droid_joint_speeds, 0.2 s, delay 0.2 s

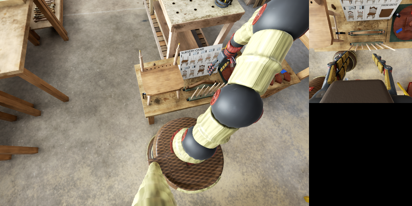R joints 41 22 32 87 1 39 -41, 474 -379 431, 0 1 -100, 0 -100 -1, 83. Torso joints 330. Base. Camera 32 174 1236, 35 -8 -93, -23 -97 0

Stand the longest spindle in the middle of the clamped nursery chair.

[0.26, 0.43, -0.15, -0.46, -0.02, 0.22, -0.24, 0.81, 0.000, 0.000, 0.000, 0.00]
